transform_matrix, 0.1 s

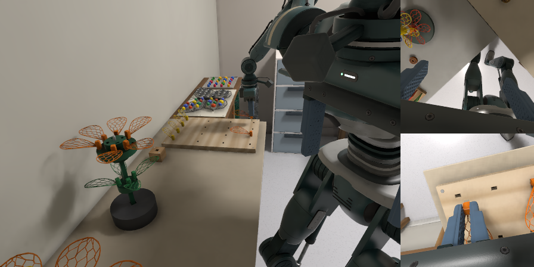R 18 -541 57, -5 3 -100, 52 85 0, 10. L 311 237 345, 0 0 -100, -1 -100 0, 110. Base. Camera 512 404 518, -23 -86 -46, -95 30 -9
right matrix: -0.852 0.521 -0.055 0.018 0.520 0.853 0.033 -0.541 0.064 0.000 -0.998 0.057; gripper: 0.010
left matrix: 1.000 -0.007 0.003 0.311 -0.007 -1.000 -0.004 0.237 0.003 0.004 -1.000 0.345; gripper: 0.110
base: 0.000 0.000 0.000

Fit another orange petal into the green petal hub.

right matrix: -0.887 0.459 -0.052 0.067 0.458 0.888 0.037 -0.516 0.064 0.009 -0.998 0.073; gripper: 0.007
left matrix: 1.000 -0.007 0.002 0.312 -0.007 -1.000 -0.003 0.236 0.002 0.003 -1.000 0.345
